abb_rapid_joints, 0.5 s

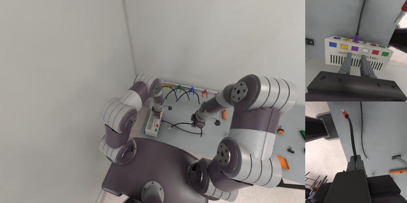R joints -3 15 26 121 1 18 -88, 351 -171 1027, 0 0 -100, 100 1 0, 7. L joints -15 26 52 83 2 19 105, 401 98 920, -1 -1 -100, -100 -3 1, 28. Torso joints 825. Base. Camera 12 22 1690, 55 17 -82, 30 -96 0
T_ROB_R: MoveAbsJ [-3.4,15.3,26.0,120.7,0.7,17.7,-87.8], vmax, fine, tool0;
T_ROB_R: g_MoveTo 7.1;
T_ROB_L: MoveAbsJ [-14.7,26.2,52.0,83.3,1.9,18.6,104.9], vmax, fine, tool0;
T_ROB_L: g_MoveTo 28.5;
Set_torso [824.9];
Set_base [0.0,0.0,0.0];

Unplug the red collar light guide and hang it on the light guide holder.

T_ROB_R: MoveAbsJ [0.7,18.9,16.0,106.6,-0.5,36.6,-94.5], vmax, fine, tool0;
T_ROB_R: g_MoveTo 0.1;
T_ROB_L: MoveAbsJ [-13.2,26.8,51.6,82.7,0.3,18.9,104.9], vmax, fine, tool0;
